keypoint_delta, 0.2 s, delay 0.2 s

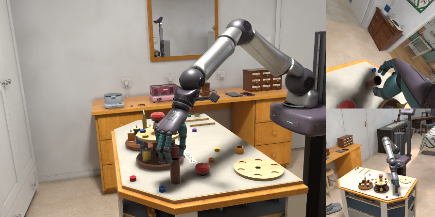R 17 334 814, 0 100 0, -68 0 -73, 43, tips 15 18 124, 24 76 125, 7 75 125, -10 40 66, -22 39 60. Base. Camera 432, -1 23 97, 100 5 0

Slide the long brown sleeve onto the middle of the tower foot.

R500516501t500500500i500500500m500499500r500500500l500500500 B500500500
